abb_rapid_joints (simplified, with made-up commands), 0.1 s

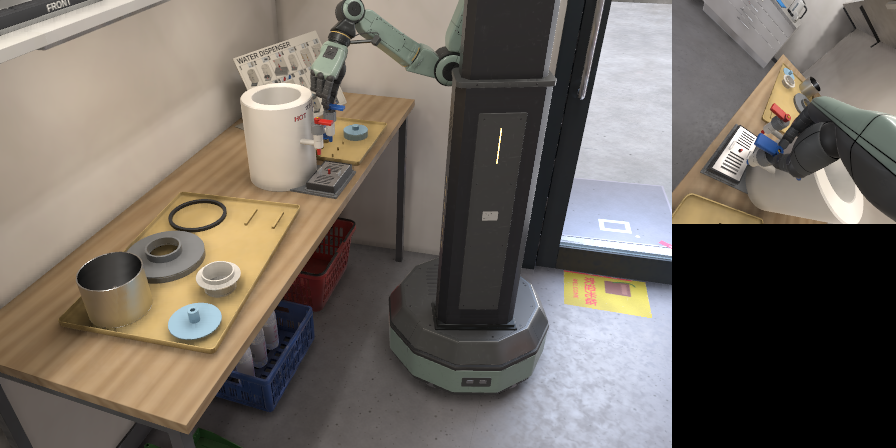R joints -96 12 115 28 -99 -53, -67 480 1042, 6 15 -99, -92 40 0, 3, tips 19 42 149, 21 72 149, 8 54 76, -13 51 68. Torso joints 771. Base. Camera -1681 362 1683, 83 6 -55, 4 -100 -4
MoveAbsJ [-95.6,11.9,115.3,28.0,-98.9,-52.6], v10, fine, tool0;
g_MoveTo 2.7;
Set_thumb [19.2,41.6,149.1];
Set_index [21.3,72.4,149.4];
Set_middle [8.4,54.3,76.4];
Set_ring [-13.4,51.1,68.1];
Set_torso [771.4];
Set_base [0.0,0.0,0.0];

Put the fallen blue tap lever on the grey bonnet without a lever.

MoveAbsJ [-95.6,11.6,115.1,28.0,-98.4,-52.9], v30, fine, tool0;
g_MoveTo 0.1;
Set_thumb [19.6,48.3,146.9];
Set_index [22.2,65.6,148.0];
Set_middle [8.3,54.3,76.6];
Set_ring [-13.4,51.1,68.2];
Set_base [0.2,0.0,0.0];
